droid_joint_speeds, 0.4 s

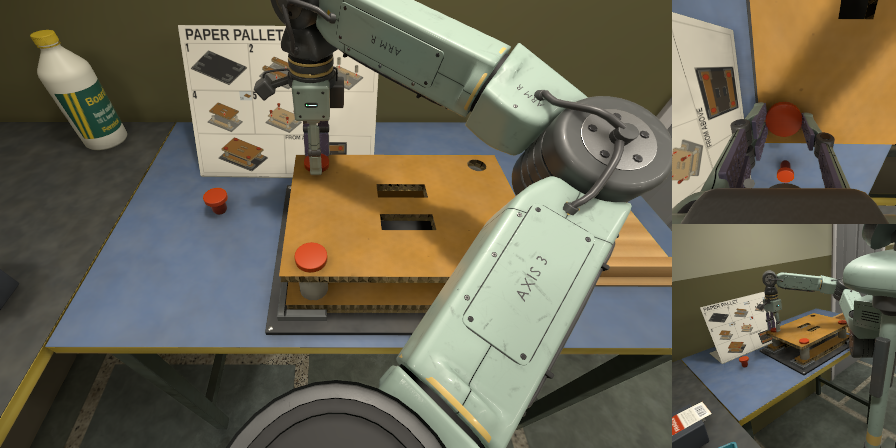R joints 48 107 -75 99 -71 101 -35, 711 35 136, 1 0 -100, -100 0 -1, 43. Torso joints 619. Base. Head 0 49. Camera 234 0 495, 66 0 -75, 0 -100 0

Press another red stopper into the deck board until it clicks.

[0.00, -0.03, -0.04, 0.02, -0.03, -0.03, 0.00, 0.72, -0.001, 0.000, 0.000, 0.000, 0.00, 0.00]
